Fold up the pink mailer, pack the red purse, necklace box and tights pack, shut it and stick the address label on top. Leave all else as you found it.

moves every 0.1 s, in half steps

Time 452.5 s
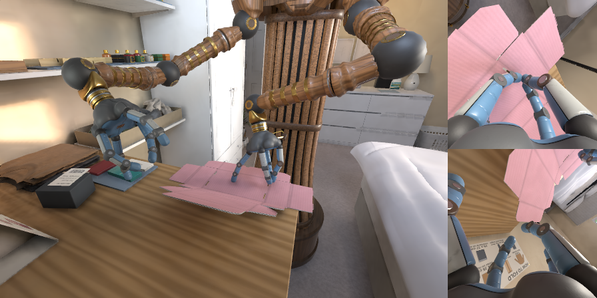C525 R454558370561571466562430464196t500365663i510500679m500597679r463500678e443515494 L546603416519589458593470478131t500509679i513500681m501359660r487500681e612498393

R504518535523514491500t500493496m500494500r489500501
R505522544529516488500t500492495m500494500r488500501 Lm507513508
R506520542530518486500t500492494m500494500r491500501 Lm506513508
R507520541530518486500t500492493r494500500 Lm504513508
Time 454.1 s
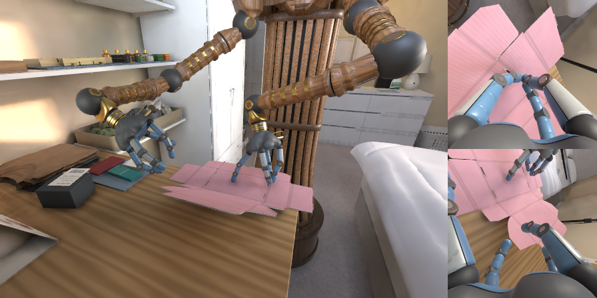C525 R458572402578562490500484401196t500351654i510500679m500587679r448500679e443524506 L546603416519589458593470478131t500509679i513500681m501359660r487500681e612498393

R505508525529516485500 Lm506514509
R506508521529518485500 Lm505514509
R506508521529518488500 Lm504514509
R506506521529516488500 Lm503514509
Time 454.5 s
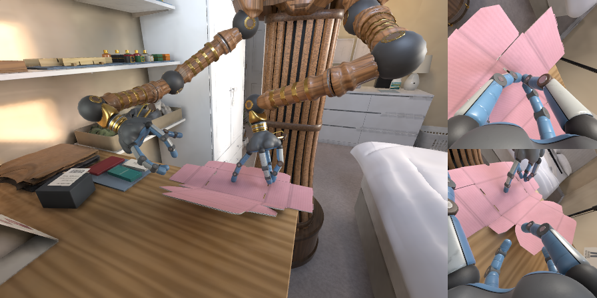C525 R459574407583555492486506401196t500351654i510500679m500587679r448500679e444526508 L546603416519589458593470478130t500509679i513500681m500359660r487500681e612498393

R504506520530516486500 Lm502514509
R501508517530516486500
R503508515527516487500e500502497
R502508513527518487500e500502500 Lm505514509
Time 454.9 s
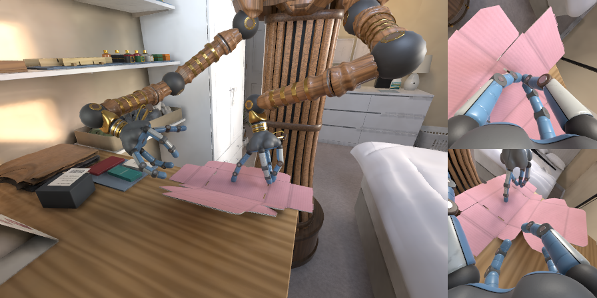C525 R460576410587548492475530408196t500351654i510500679m500587679r448500679e444528509 L546603416518589458593470477130t500509679i513500681m498360660r487500681e612498393

R500506513530518486500 Lm507514509
R501506511530518486500 Lm508514509
R501508508527518487500 Lm510514509
R498510509527516487500 Lm510514509
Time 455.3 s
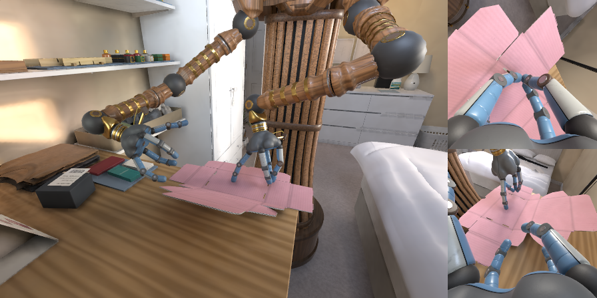C525 R459577412591540489468552421196t500351654i510500679m500587679r448500679e445530510 L546603416519589458593470478130t500509679i513500681m500360660r487500681e612498393

R498510509529516488500 Lm510514509
R498510506529518488500
R498512506529518488500 Lm508514509
R500512503527516487500 Lm506515509
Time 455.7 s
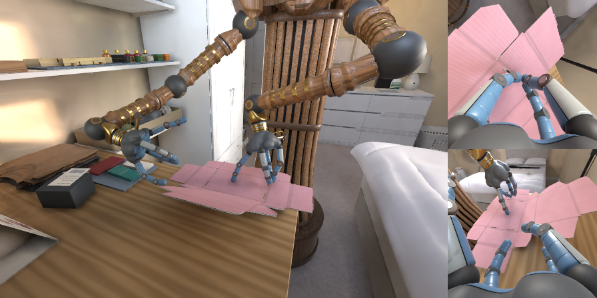C525 R458579413593535486465569437196t500351654i510500679m500587679r448500679e447532510 L546603416519589458593470478131t500509679i513500681m502359660r487500681e612498393

R508516499523512488500 Lm504515509
R531520492517502493500e509498474 Lm503515509
R553524485511494496500 Lm502514509
R568526482506488500500 Lm502513509
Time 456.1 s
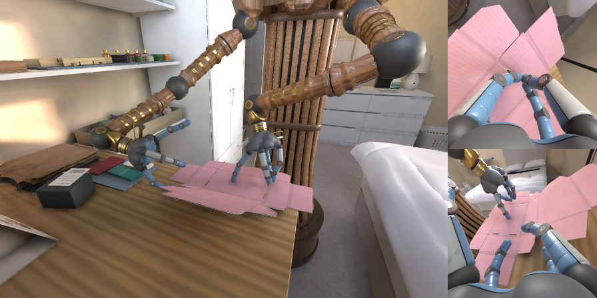C525 R466585411595530489469580449196t500351654i510500679m500587679r448500679e449533506 L546603416518589458593470478130t500509679i513500681m499360661r487500681e612498393

R576526486502484501500
R573524492500484500500 Lm505513509
R568522498500484500500 Lm506514509
R564522502500486500500e519506474 Lm508515510
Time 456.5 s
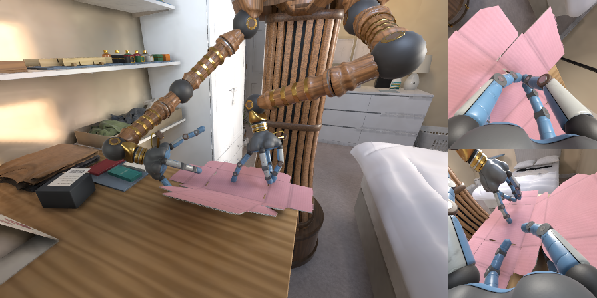C525 R481590409595530501475580446196t500351654i510500679m500587679r448500679e455536500 L547603416519589458593470477131t500509679i513500681m499359660r487500681e612498393

R561518505496486502500e515508486 Lm509515509
R544506519485492505500e502522531 Lm510515509
R528492535472498511500e496534575 Lm510515509
R516490540467500514500m500500499e496534587
